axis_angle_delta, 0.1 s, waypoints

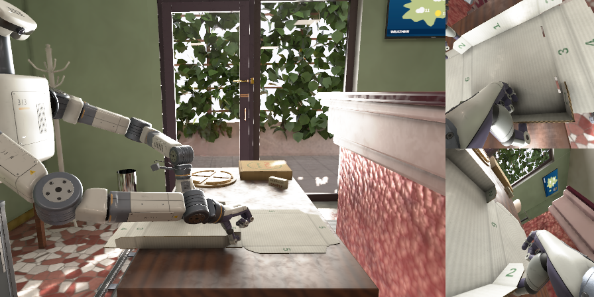R 769 -47 853, 50 11 -86, 48 79 38, 28, tips 16 17 107, 16 77 108, 6 44 74, -9 40 66, -21 39 60. L 538 176 835, -20 43 -88, -38 79 48, 27, tips 16 -17 106, 16 -75 107, 6 -44 74, -10 -40 66, -21 -39 60. Base. Camera 718 -921 1282, -1 98 -18, 100 1 -1

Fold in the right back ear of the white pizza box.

right position: -0.4 3.3 0.8; rotation: -0.55 0.81 0.18 2.8; gripper: 2.7; thumb: 0.0 0.0 0.0; index: 0.0 0.0 0.0; middle: 0.0 0.0 -0.1; ring: 0.0 0.1 -0.1; little: 0.0 0.0 -0.1
left position: -0.1 -0.1 -1.1; rotation: 0.77 0.63 0.07 2.4; gripper: 3.3; thumb: 0.0 0.0 -0.2; index: -0.2 -1.4 0.2; middle: 0.0 0.0 0.0; ring: 0.0 0.0 -0.1; little: 0.0 0.0 0.0
